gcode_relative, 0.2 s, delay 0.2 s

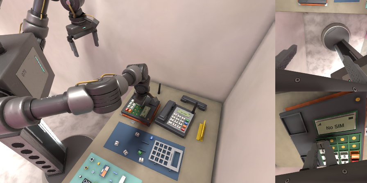R 624 -41 62, 5 20 -98, -61 -77 -19, 16. L 376 70 394, 0 0 -100, -76 -65 0, 110. Base. Camera 495 -614 754, 12 69 -71, 98 -19 -1

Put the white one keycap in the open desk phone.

T1 G91 G1 X0.3 Y-0.6 Z-1.6 A0.0 B0.0 C0.0 S14.3
